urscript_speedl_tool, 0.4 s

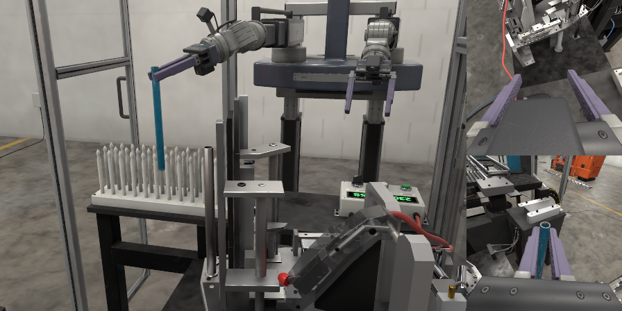R -163 104 881, -76 30 -57, -60 -1 80, 15. L 320 200 973, -27 71 -66, -93 0 38, 80. Camera 472, 0 31 95, 100 1 0

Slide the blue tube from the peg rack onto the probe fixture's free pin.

speedl(in_tool([-0.007, -0.250, -0.026, 0.72, 0.00, -0.23]), a=5) # right
rq_move(225) # right
speedl(in_tool([0.000, 0.000, 0.000, 0.00, 0.00, 0.00]), a=5) # left
rq_move(0) # left
